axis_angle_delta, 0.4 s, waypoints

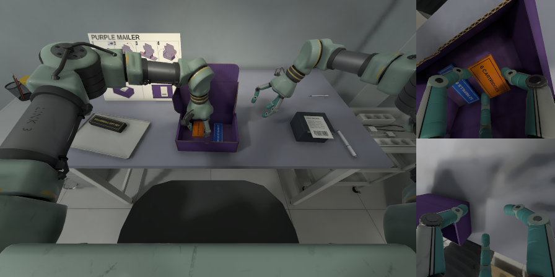R 597 -232 848, 0 42 -91, -50 -79 -37, 74, tips 0 -45 147, 39 23 146, -39 22 147. L 518 29 803, 0 0 -100, 3 100 0, 57, tips 0 39 147, 31 -18 146, -30 -18 146. Base. Head 0 53. Camera 101 -1 1290, 60 0 -80, 0 -100 0

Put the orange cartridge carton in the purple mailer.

right position: 0.0 0.0 0.0; gripper: 7.4; thumb: 0.0 0.1 0.0; index: 0.0 0.0 0.0; middle: 0.1 -0.1 0.0
left position: 0.0 0.0 -3.3; rotation: -0.24 -0.97 -0.05 0.2; gripper: 4.2; thumb: 0.0 -1.1 -0.3; index: -0.3 0.9 -0.1; middle: 0.2 0.8 -0.1
base: -0.1 -0.1 0.0
